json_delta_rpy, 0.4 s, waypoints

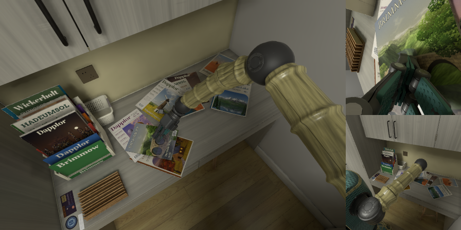R 811 -9 28, -11 79 -61, 9 -60 -79, 0. Base. Camera 340 66 909, 52 -20 -83, -46 -89 -7

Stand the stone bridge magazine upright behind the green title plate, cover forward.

{"arm": {"position": {"x": -22.5, "y": -39.4, "z": -3.3}, "rotation": {"roll": -0.3, "pitch": -0.1, "yaw": 0.1}}}
